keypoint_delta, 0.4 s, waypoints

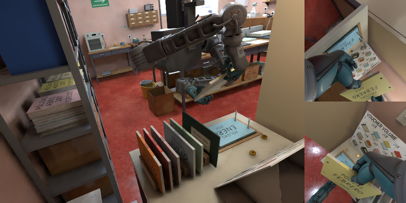R 270 242 643, -26 80 54, 54 59 -60, 4, tips 15 36 125, 24 56 125, 5 55 125, -10 43 56. L 244 380 789, 31 -56 -77, -30 -82 48, 41, tips 15 -19 124, 21 -74 126, 4 -75 126, -13 -75 122. Base. Camera 569, -6 45 89, 99 12 0

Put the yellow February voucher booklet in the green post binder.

R518502502513491517502488520t502530486i497485494m500485492r500500500 L512479472493489509498493501t500500500i500499500m500500500r500500500 B500500500
